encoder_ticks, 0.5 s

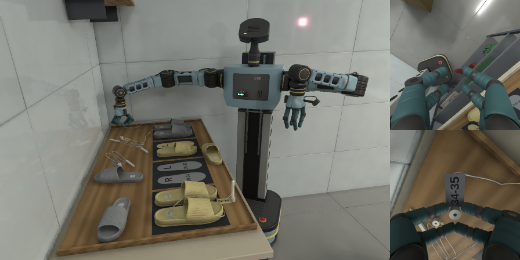R joints 76 88 -87 51 -83 81 -13, 328 -718 51, 0 0 -100, -91 42 -1, 17, tips 19 -16 109, 19 17 109, -19 6 107, -19 -6 107. L joints 95 65 -77 120 -80 104 36, 397 243 200, 0 0 -100, 94 -35 0, 26, tips 19 21 131, 19 -21 131, -19 -21 131, -19 21 131. Torso joints 637. Base. Camera 1519 259 599, -86 -36 -37, -38 92 -3
2912,3052,1055,2626,1101,2965,1900,17,19,-16,109,19,17,109,-19,6,107,-19,-6,107,3125,2792,1174,3415,1143,3230,2457,26,19,21,131,19,-21,131,-19,-21,131,-19,21,131,637,0,0,2048

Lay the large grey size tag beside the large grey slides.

3062,3046,1230,2712,918,3234,1984,2,19,-13,107,19,10,106,-19,3,105,-19,-3,105,3124,2792,1174,3414,1143,3230,2456,26,19,22,131,19,-22,131,-19,-21,131,-19,21,131,637,0,0,2048
